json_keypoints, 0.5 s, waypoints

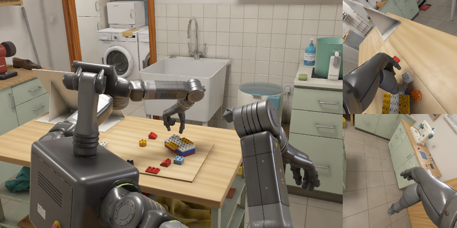R 331 -407 231, 0 0 -100, 98 -20 0, 96, tips 15 -12 123, 21 106 124, 4 106 125, -13 107 122, -28 104 102. L 624 301 62, 0 0 -100, 29 -96 0, 27, tips 15 -18 124, 15 -76 126, 7 -43 74, -10 -40 66, -21 -39 59. Base. Camera -296 -776 687, 60 71 -36, 76 -65 -3
{"right": {"points": [330.9, -407.7, 351.2, 274.0, -395.7, 231.3, 387.7, -418.6, 231.2], "thumb": [15.0, -12.0, 123.1], "index": [21.1, 105.7, 124.2], "middle": [4.0, 106.3, 125.3], "ring": [-12.5, 106.7, 121.6], "little": [-28.1, 104.4, 102.2]}, "left": {"points": [624.0, 301.7, 181.9, 630.5, 278.9, 62.0, 616.8, 323.6, 61.9], "thumb": [14.5, -18.0, 124.5], "index": [14.8, -76.1, 125.9], "middle": [6.6, -43.3, 74.2], "ring": [-9.7, -40.2, 65.7], "little": [-21.5, -39.2, 59.3]}, "base": [0.0, 0.0, 0.000]}

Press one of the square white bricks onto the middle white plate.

{"right": {"points": [330.3, -407.4, 351.5, 273.4, -395.4, 231.6, 387.2, -418.3, 231.5]}, "left": {"points": [623.8, 301.8, 171.1, 630.9, 279.8, 51.2, 616.9, 323.2, 51.1], "thumb": [14.5, -19.0, 124.5], "index": [14.8, -75.0, 125.9], "middle": [6.6, -43.3, 74.3], "ring": [-9.7, -40.2, 65.8], "little": [-21.1, -39.3, 58.6]}, "base": [0.1, 0.0, 0.000]}
